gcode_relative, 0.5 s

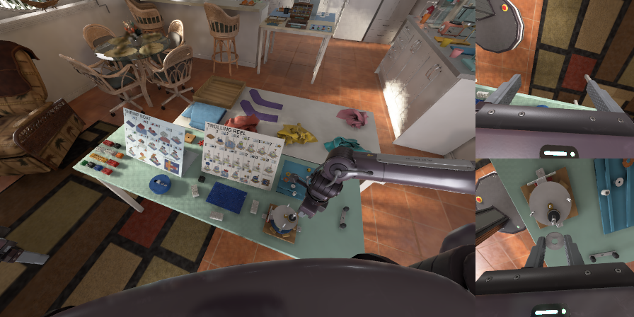R 322 -290 221, 1 -1 -100, 71 -70 1, 31. L 275 536 355, 0 0 -100, 34 94 0, 110. Base. Camera 123 -3 852, 60 -9 -79, -15 -99 0

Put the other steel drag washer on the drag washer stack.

T1 G91 G1 X1.7 Y-2.6 Z-1.3 A0.1 B0.0 C0.0 S28.0
T2 G91 G1 X2.0 Y-2.9 Z0.9 A0.2 B0.1 C0.0 S110.0
M100 (base) 0.3 -0.9 0.0
